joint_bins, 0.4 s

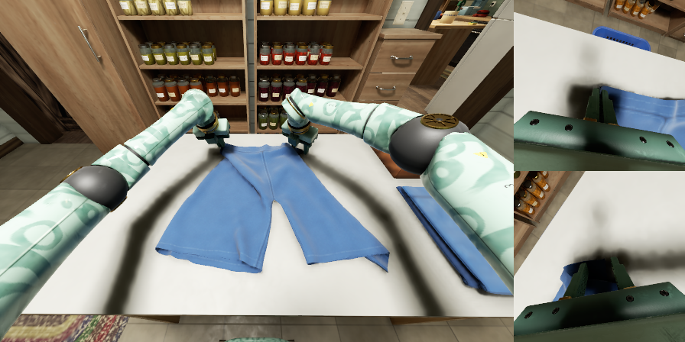R joints 103 10 -104 48 -130 90 57, 719 -165 25, 28 -24 -93, -65 -76 0, 42. L joints 82 15 -55 59 76 -94 -119, 734 137 35, 41 -11 -90, -4 -99 10, 3. Torso joints 218. Base. Head 0 46. Camera 201 0 432, 70 0 -72, 0 -100 0

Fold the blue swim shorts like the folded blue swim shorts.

126 128 128 127 128 126 129 97 128 128 128 128 128 128 128 0 128 128 128 128 128 128
